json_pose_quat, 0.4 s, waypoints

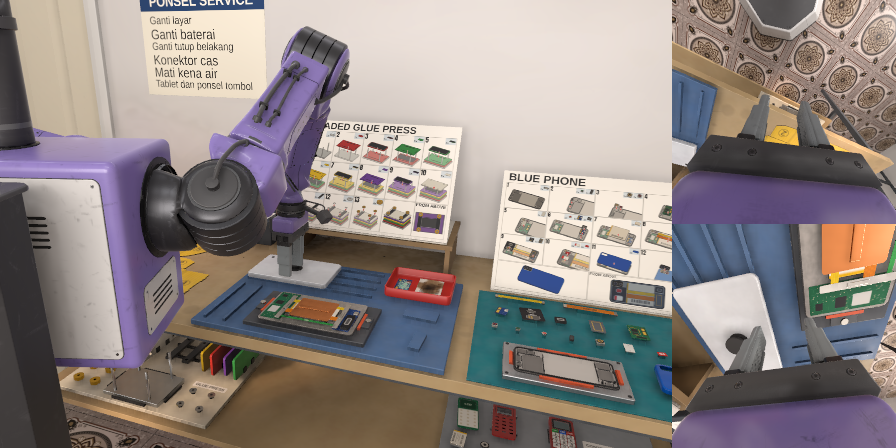R 516 -278 78, -1 1 -100, -95 30 1, 56. L 327 72 141, 0 0 -100, 0 100 0, 40. Camera -515 -399 527, 95 2 -32, 2 -100 1
{"right": {"position": [0.516, -0.278, 0.078], "rotation": [0.001, 0.591, -0.806, -0.006], "gripper": 0.056}, "left": {"position": [0.327, 0.072, 0.141], "rotation": [0.000, 0.001, -1.000, 0.001], "gripper": 0.040}}

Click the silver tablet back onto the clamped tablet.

{"right": {"position": [0.605, -0.277, 0.074], "rotation": [-0.003, 0.591, -0.807, -0.004]}, "left": {"position": [0.327, 0.073, 0.141]}}
